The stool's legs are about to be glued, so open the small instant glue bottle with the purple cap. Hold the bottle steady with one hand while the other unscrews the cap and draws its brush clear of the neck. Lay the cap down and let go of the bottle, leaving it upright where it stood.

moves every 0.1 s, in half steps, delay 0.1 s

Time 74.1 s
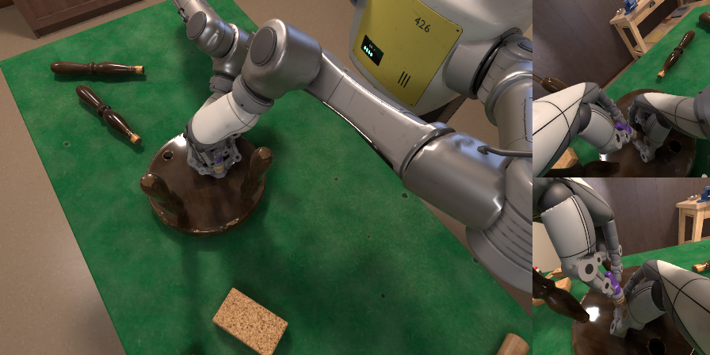C562 R483649332531564430409500459007t517535622i519567624m507548568r489546560e452618455 L482634333500600500591500541002t517461633i517434635m507452570r489454563e567571278

Rt504532484 L501504498500482500500t499497499i500505498m500501504r500501503
Rt504532484 L500504500500478500500t499497499m500500504r500501503e482494514
Rt504532484 L502504501500478500500t500496499r500501503
Rt504532484 L503502499500484500500t500494499i501507499m500500502
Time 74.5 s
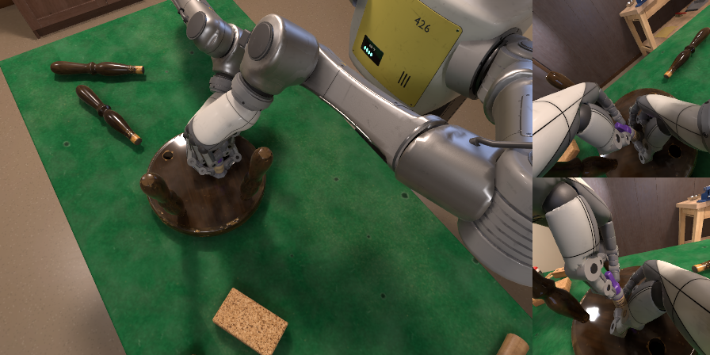C562 R483649332531564430409500459007t517535622i519567624m507548568r489546560e452618455 L482634333500600500585500553004t516463634i517433635m507453575r489456566e564570280

Rt504532484 Lt500493498i501508498
Rt504532484 Lt500492498i502510498
Rt504532484 Lt500491497i502511496
Rt504532484 L500504500500498500500t500490497i502512496r500500499
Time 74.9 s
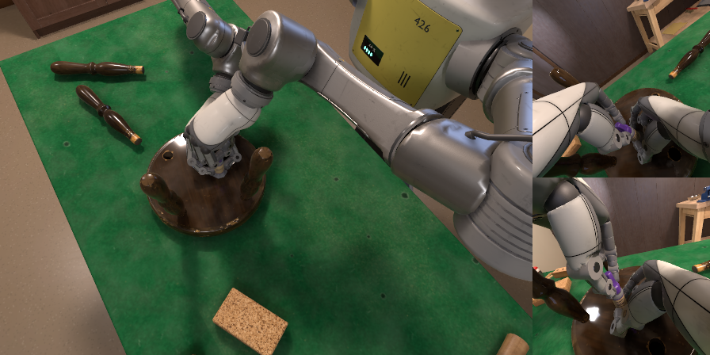C562 R483649332531564430409500459007t517535622i519567624m507548568r489546560e452618455 L483634333500600500583500556003t516462634i517433635m507453576r489456567e563569281

Rt504532484 L500504500500490500500t500489497i501513496m500500499
Rt504532484 L500504500500482500500t500487496i501514496
Rt504532484 L502504501500478500500t501486495i502515495
Rt504532484 L503504499498478499500t501485495i503516495r500499499
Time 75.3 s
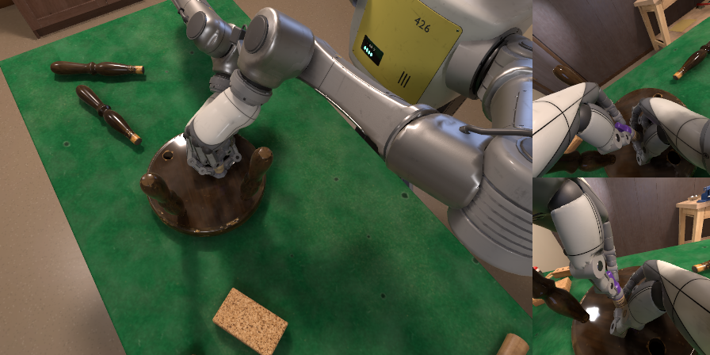C562 R483649332531564430409500459007t517535622i519567624m507548568r489546560e452618455 L482634333499600500577500564002t517462634i517434635m507453575r489456567e561569282

Rt504532484 L501504498498484499500t501484495i503517494
Rt504532484 L500504500t500485495m500499499
Rt504532484 L503504499501498498500t500486496i501515495
Rt504532484 Lt500491497i500509497
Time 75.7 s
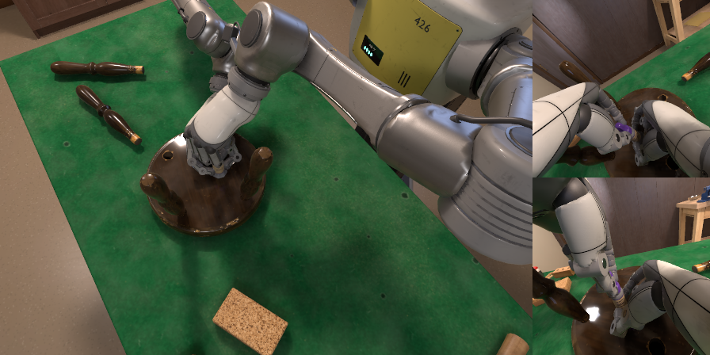C562 R483649332531564430409500459007t517535622i519567624m507548568r489546560e452618455 L482634333500600500572500569002t517462634i518435635m507453574r489455566e560568284

Rt504532484 Lt500496499i500505499m500500501r500501501
Rt504532484 Lt499497499i500504499
Rt504532484 Lt500498500i500502500r500499500
Rt504532484 Lt500499500i500501500m500500499r500499499
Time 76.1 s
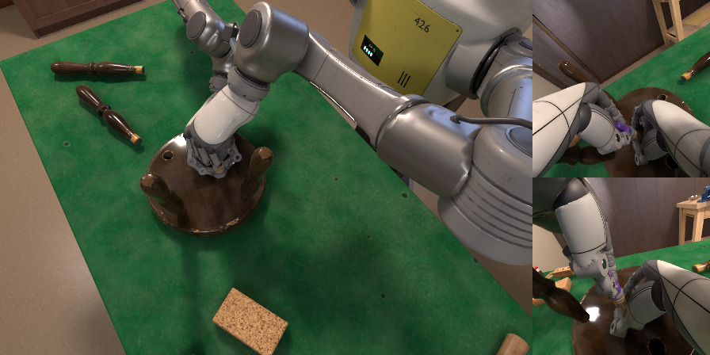C562 R483649332531564430409500459007t517535622i519567624m507548568r489546560e452618455 L483634333500600500572500569004t516463634i517433636m507453575r489456567e560568284

Rt504532484 Lt500500499i500501500
Rt504532484 Lt500500499i500500499
Rt504532484 Lt500501500
Rt504532484 L500502500t500503500i500498499
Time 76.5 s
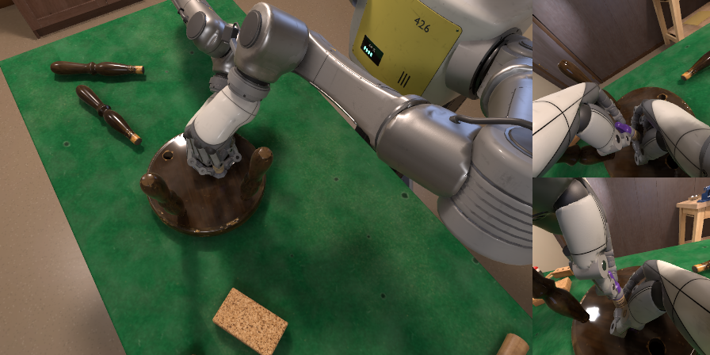C562 R483649332531564430409500459007t517535622i519567624m507548568r489546560e452618455 L483635333500600500572500570006t516464633i517432635m507453574r489455566e559568284

Rt504532484 Lt499504500i500497499
Rt504532484 Lt500503500i500497500
Rt504532484 Lt500502500i500499500m500500501r500500501
Rt504532484 L501500498500502500500t499502501i499500501m500500502r500501503
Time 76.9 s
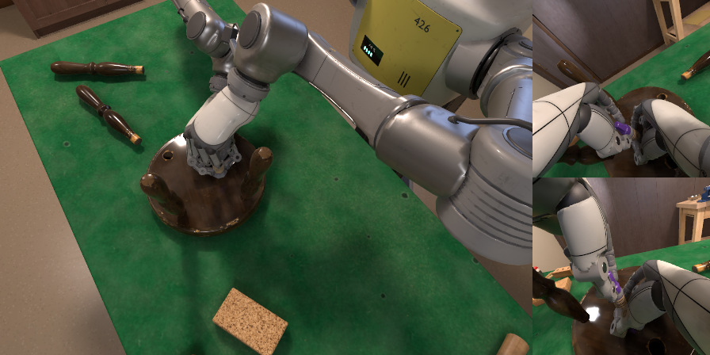C562 R483649332531564430409500459007t517535622i519567624m507548568r489546560e452618455 L483635333500600500572500570011t516467634i517429635m507453574r489455566e559568284

Rt504532484 L501500498500514500500r500501504e511500492
R503516499t504532484 L501502498500524500500m500500502r500501504
Rt504532484 L501502498500530500500t500501500m500500502
Rt504532484 L500504500502532501500m500500502
